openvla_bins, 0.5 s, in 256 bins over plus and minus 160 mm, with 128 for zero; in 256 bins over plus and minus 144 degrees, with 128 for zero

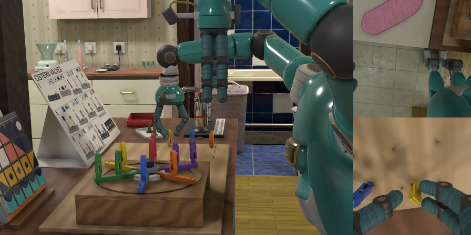R -18 44 1763, 3 98 21, -97 -2 22, 19, tips 0 -19 145, 12 16 147, -12 18 146. L 62 -52 935, 2 98 21, 5 -21 98, 126, tips 0 75 145, 12 -74 147, -12 -74 147. Base. Camera 466, -2 -98 -20

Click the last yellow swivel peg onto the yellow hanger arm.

128 128 128 128 128 128 7 128 134 128 128 122 128 128 122 128 128 128 128 128 128 128 255 128 128 128 128 128 128 128 128 128 128 128 128
